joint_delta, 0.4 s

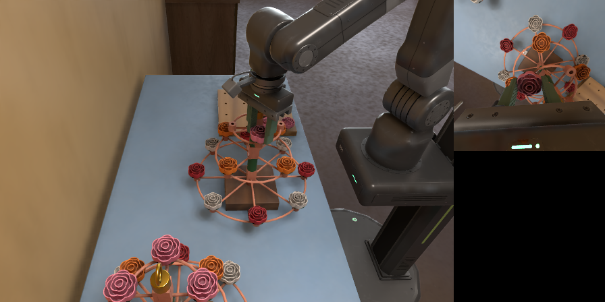R joints -24 22 94 0 64 -15, 466 109 269, 1 0 -100, 63 -78 0, 42. Torso joints 467. Base. Camera 571 662 727, -4 -73 -68, -100 4 2

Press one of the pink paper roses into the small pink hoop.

R500496502500501500515 T499 B500500500
